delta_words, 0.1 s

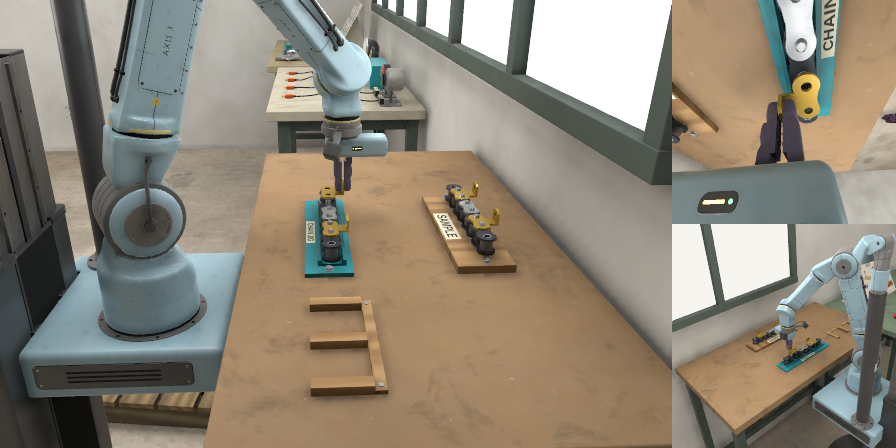R 9 350 982, 0 100 -1, -100 0 -5, 3. Camera 422, 0 40 92, 100 0 0

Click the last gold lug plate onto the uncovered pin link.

R down 2 near 1 close 3
